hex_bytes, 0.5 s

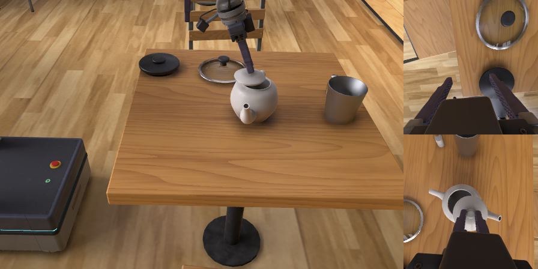R 139 476 856, 37 93 -2, -4 0 -100, 19. L -40 492 1257, 0 100 0, -1 0 -100, 80. Camera 658, 1 64 77, 100 -2 0

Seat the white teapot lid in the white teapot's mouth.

8FA6DE864800800800DD58047FC804800800800000
